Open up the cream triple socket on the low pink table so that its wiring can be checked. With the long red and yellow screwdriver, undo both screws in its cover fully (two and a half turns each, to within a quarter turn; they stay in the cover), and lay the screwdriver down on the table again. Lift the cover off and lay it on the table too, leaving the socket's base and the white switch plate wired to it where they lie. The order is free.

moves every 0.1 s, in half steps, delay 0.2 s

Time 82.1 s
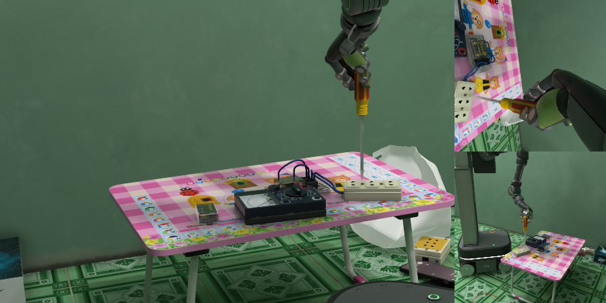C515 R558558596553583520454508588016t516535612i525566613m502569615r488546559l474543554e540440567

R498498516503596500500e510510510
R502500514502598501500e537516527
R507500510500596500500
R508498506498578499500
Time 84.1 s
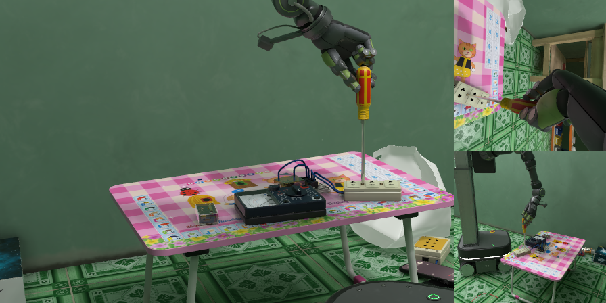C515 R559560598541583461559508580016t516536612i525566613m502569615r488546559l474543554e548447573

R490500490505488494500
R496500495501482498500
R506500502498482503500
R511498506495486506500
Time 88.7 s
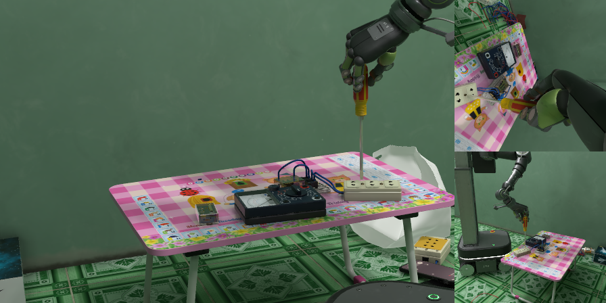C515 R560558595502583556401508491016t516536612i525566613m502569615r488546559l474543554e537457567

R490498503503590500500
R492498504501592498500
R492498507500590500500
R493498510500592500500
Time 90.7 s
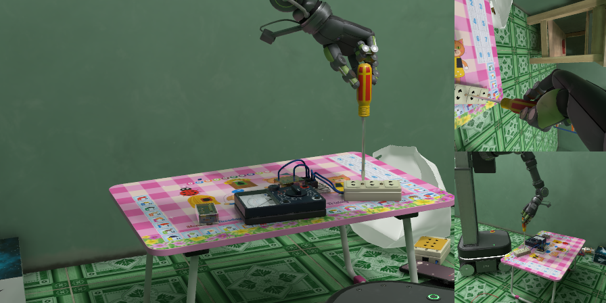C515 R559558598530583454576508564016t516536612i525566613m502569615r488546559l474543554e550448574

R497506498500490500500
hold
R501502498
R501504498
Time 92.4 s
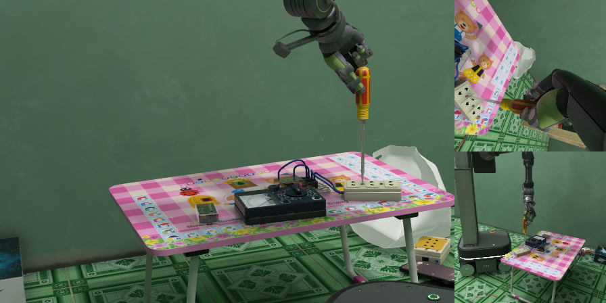C515 R558560597556583497495507600016t516536612i525566613m502569615r488546559l474543554e532443562

R504504488499418502500e517520518
R504504488499418502500
R506504489497416500500
R507504490497416500500
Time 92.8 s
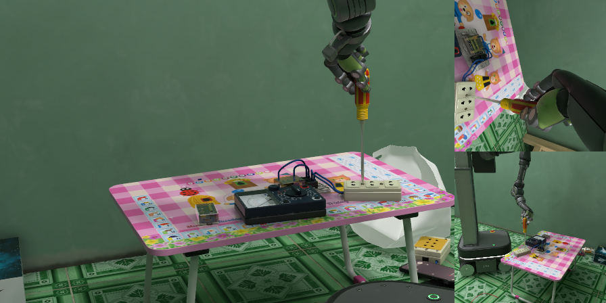C515 R559560596549582528441508581016t516536612i525566613m502569615r488546559l474543554e534446564

R509504492499418502500
R509504492499418502500
R509504494498416499500
R511504496498416499500
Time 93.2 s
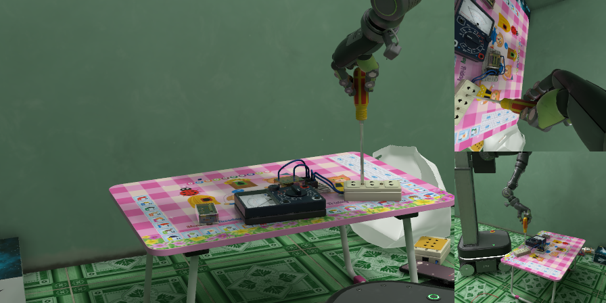C515 R559560595526583550407508535016t516536612i525566613m502569615r488546559l474543554e536453566

R510504497498416499500
R511504498500418500500
R509504502499418502500
R510504503498416499500
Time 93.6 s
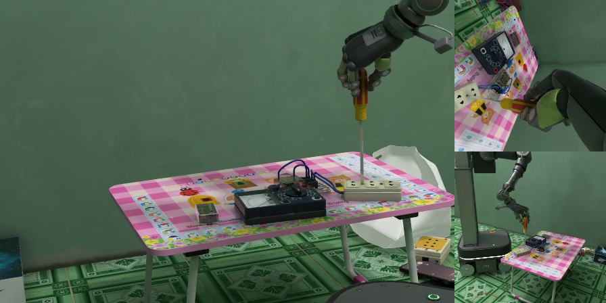C515 R560560595495583556403509478016t516536612i525566613m502569615r488546559l474543554e537464566

R509504504498416499500
R506504505498420499500
R505504504500434500500
R503506502500450500500e518518503
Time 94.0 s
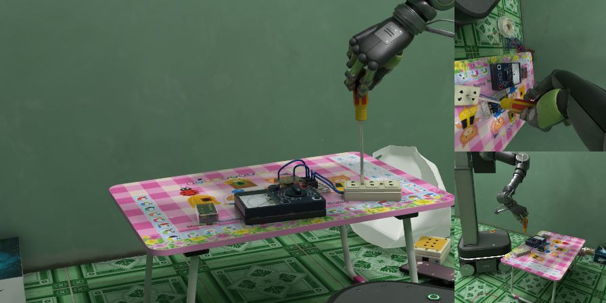C515 R561560595465583544431508429016t516536612i525566613m502569615r488546559l474543554e541474566

R502504501500472500500
hold
hold
R497498500
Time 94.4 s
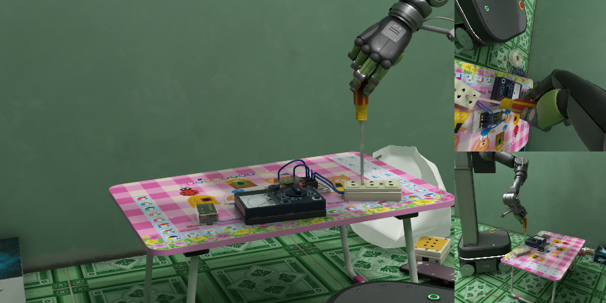C515 R562560596454583532454508411016t516536612i525566613m502569615r488546559l474543554e543476566

R497492500e499486504
R497488500e501478508
R501484498500502500500e501476508
R500488497500518500500e498478506
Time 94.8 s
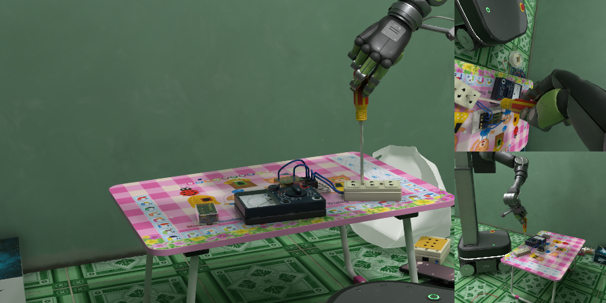C515 R562560596454583531454508411016t516536612i525566613m502569615r488546559l474543554e543474567

R496494495500538500500
R493498492500562500500
R492498494500578500500
R490498493500588500500
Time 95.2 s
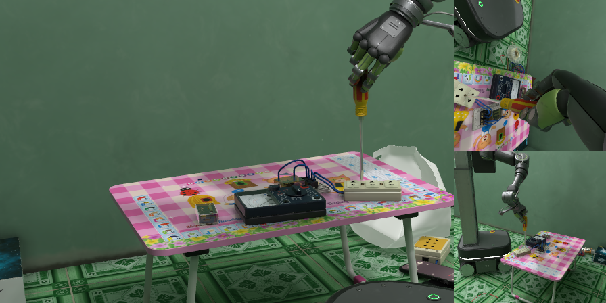C515 R561558596461583539439509421016t516536612i525566613m502569615r488546559l474543554e541469568

R489498494500590500500
R489498494500590500500
R490498497500590500500
R490498500500592500500
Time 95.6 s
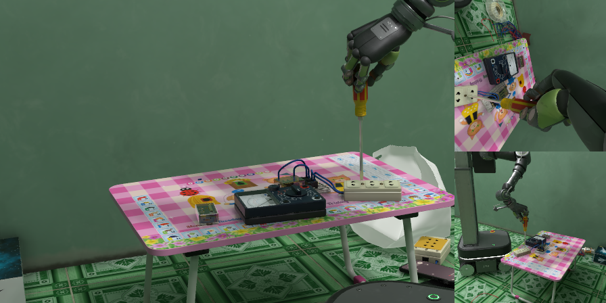C515 R560558595491583555405508471016t516536612i525566613m502569615r488546559l474543554e539458568

R490498503501590498500
R490496503501590498500
R491496506503590500500
R492498507503592500500
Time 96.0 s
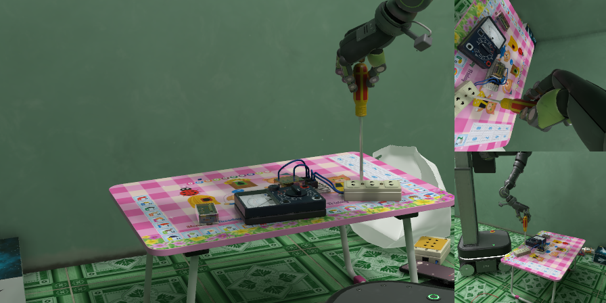C515 R559558595526583549406509534016t516536612i525566613m502569615r488546559l474543554e538447567

R494498508501592498500
R494498511500590500500e485478484
R496496512503590500500e483486482
R496498512503588500500e485496486
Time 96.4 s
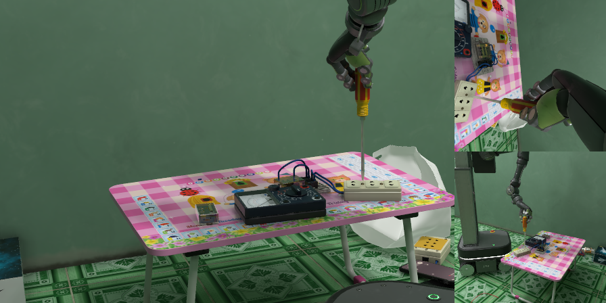C515 R559558596551583523447509584016t516536612i525566613m502569615r488546559l474543554e536441564

R497498510503588500500e498502499
R499498512500588500500e526506522
R503498512500588500500
R506498509498576499500
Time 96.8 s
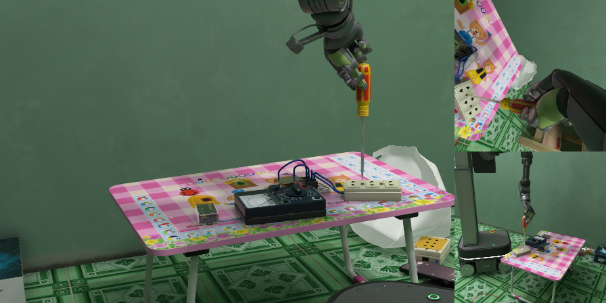C515 R558558597554583491505508600016t516536612i525566613m502569615r488546559l474543554e536441564

R505498504500558497500
R504498501501534498500
hold
hold
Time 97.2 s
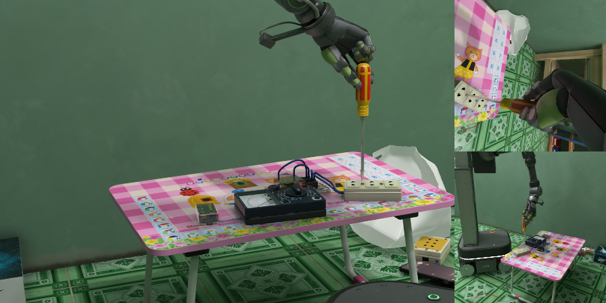C515 R558558598544583466551508585016t516536612i525566613m502569615r488546559l474543554e544444570

hold
R500502497500496500500
R500506497500494500500
R498506499500494500500
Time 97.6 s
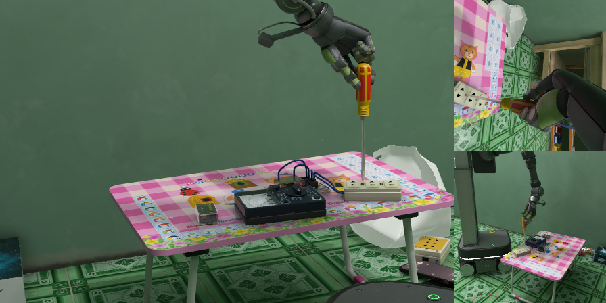C515 R559558598543583465553508584016t516536612i525566613m502569615r488546559l474543554e544444570

hold
R500502500
R501504498
hold
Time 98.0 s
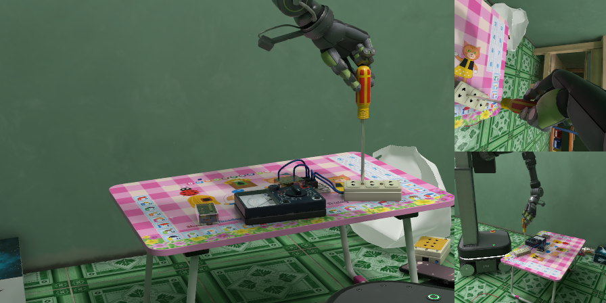C515 R558560598544583466550508586016t516536612i525566613m502569615r488546559l474543554e543445570

hold
R498502496500484500500
R499504494500466500500
R499504492500444500500
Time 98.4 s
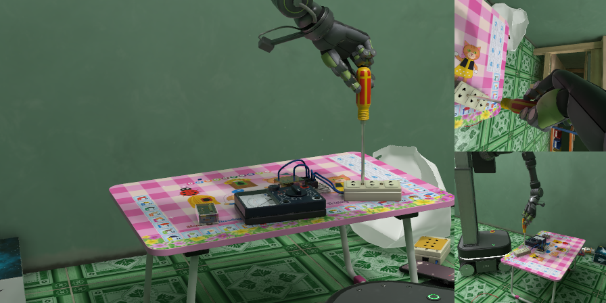C515 R558560598544583467550508586016t516536612i525566613m502569615r488546559l474543554e542445570

R497504490502426501500
R498504489500418500500
R502504487498418499500
R505504486497416500500e489508492
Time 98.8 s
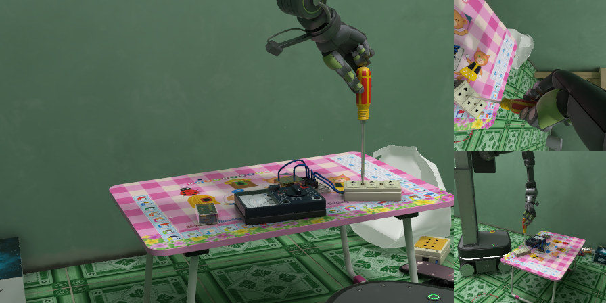C515 R558560598554583489510507599016t516536612i525566613m502569615r488546559l474543554e533443562

R505504486497416500500e514510515
R504504488499416502500
R503504490499416502500
R506504489499416502500
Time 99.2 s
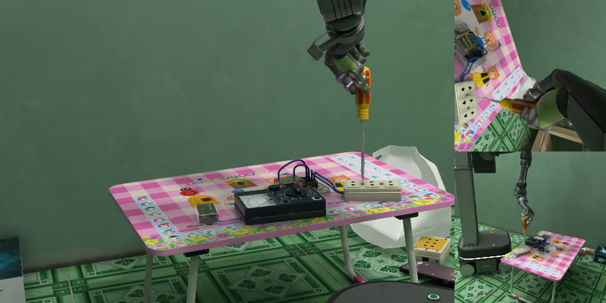C515 R559560596553583519454508589016t516536612i525566613m502569615r488546559l474543554e532445562

R508504489497416500500
R510504490497416500500
R509504492499416502500
R509504494500416500500
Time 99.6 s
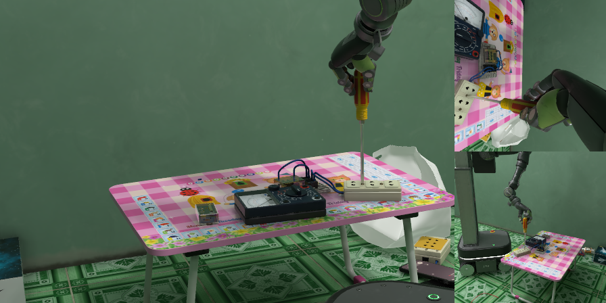C515 R559560595533583545413509548016t516536612i525566613m502569615r488546559l474543554e534451565

R511504496498416499500
R511504498498416499500
R510504500497416500500
R510504500499414502500
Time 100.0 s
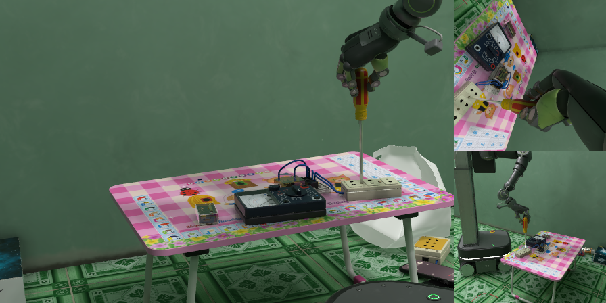C515 R560560595503583556401509493015t516536612i525566613m502569615r488546559l474543554e536462565

R509504502500418500500
R508502503500432500500
R503502502498450499500
R502500501498472499500
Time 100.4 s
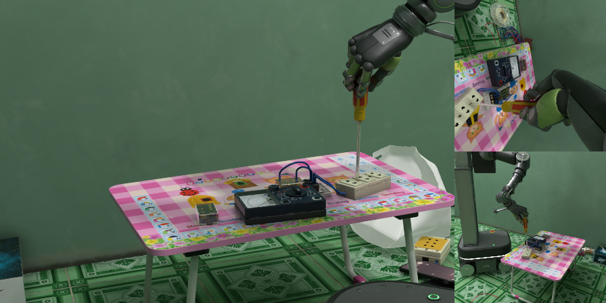C515 R561561595473583549420509440015t517536612i525565613m501569615r488546559l474543554e539473565

hold
R500500497500498500500
hold
hold
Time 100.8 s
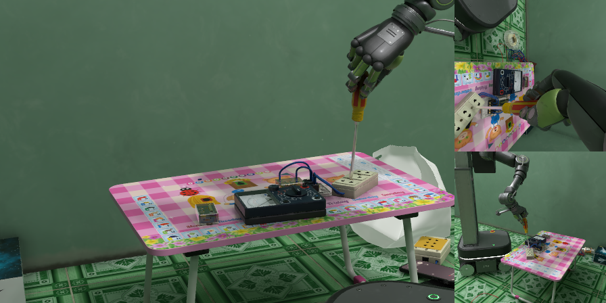C515 R562561595465583543432509428014t517537612i525564613m501569615r488546559l474543554e540475565

R500496500
R500492500
R498488499
R498486499500502500500
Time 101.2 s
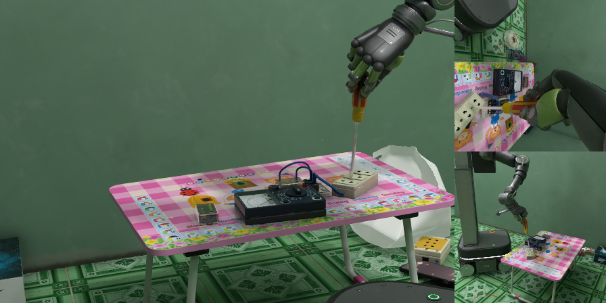C515 R562561595465583543432509427014t517537612i525564613m501569615r488546559l474543554e540474565

R497488498500518500500
R497494498500536500500
R494496495499562502500
R491498496500580500500
